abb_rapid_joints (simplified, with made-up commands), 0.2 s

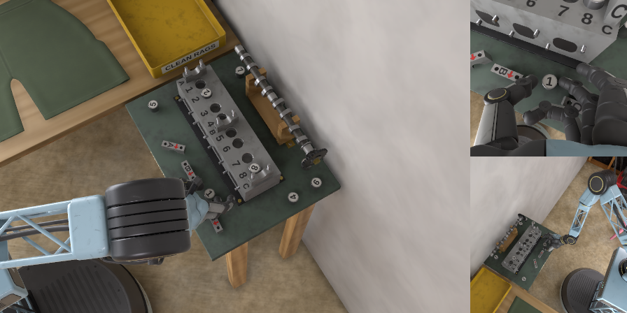R joints 32 63 17 130 -22 -44 65, 633 -37 851, 63 24 -74, 31 -95 -5, 39, tips 0 -33 176, 30 60 178, 0 30 178, -30 -25 119. Torso joints 671. Base. Camera 457 -496 2252, 20 34 -92, 85 -53 -1
MoveAbsJ [32.3,63.1,17.4,130.0,-22.3,-43.5,65.1], v10, fine, tool0;
g_MoveTo 39.4;
Set_thumb [0.0,-32.6,175.7];
Set_index [30.3,60.4,178.0];
Set_middle [0.0,30.1,178.0];
Set_ring [-30.3,-25.3,118.8];
Set_torso [670.7];
Set_base [0.0,0.0,0.0];

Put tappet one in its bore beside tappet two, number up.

MoveAbsJ [32.3,63.0,17.3,130.1,-22.3,-43.5,65.1], v10, fine, tool0;
g_MoveTo 36.1;
Set_thumb [0.0,-27.6,175.8];
Set_index [30.3,61.0,178.2];
Set_middle [0.0,25.1,178.0];
Set_ring [-30.3,-25.3,118.7];
